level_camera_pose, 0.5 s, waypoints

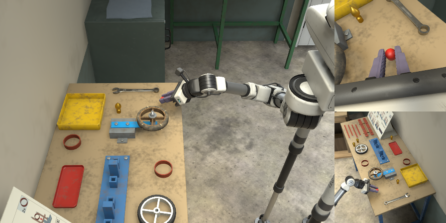R -15 958 1073, -76 59 28, 35 0 94, 19. Base. Camera 1013, 0 69 72, 100 0 0
R496739518424559528535500594019 B500500500

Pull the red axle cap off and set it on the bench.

R497749521425559529536500593000
